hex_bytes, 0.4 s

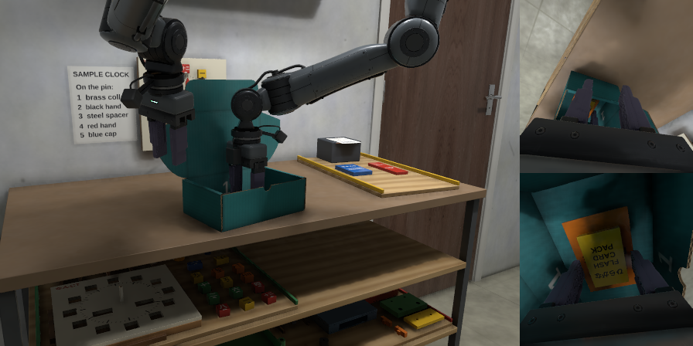R -28 272 934, 0 100 0, 61 0 -79, 70. L -168 147 774, -2 97 25, -82 -16 55, 40. Base. Camera 314, 0 23 97, 100 -1 0

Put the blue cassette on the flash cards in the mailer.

9358644908097F4BBA000800800800800800800936800800800
